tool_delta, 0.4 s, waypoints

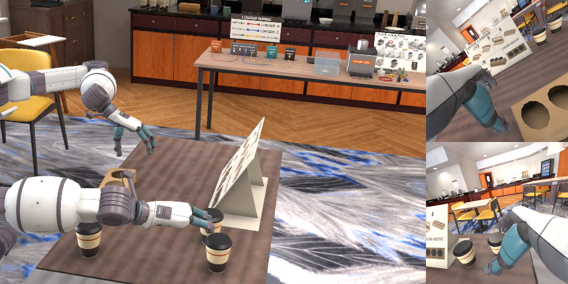R -23 760 1238, 34 69 64, 94 -19 -29, 100, tips 21 -2 153, 30 118 154, 6 118 155. L -256 797 1799, 19 98 -1, -98 19 9, 100, tips 22 2 153, 30 -118 154, 5 -119 155. Base. Camera 921, 2 38 92, 100 -6 0

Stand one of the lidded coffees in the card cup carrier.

R459547516473513551499t500500500i500500500m500500500 L500500500500500500500t500500500i500500500m500501500 B500500500
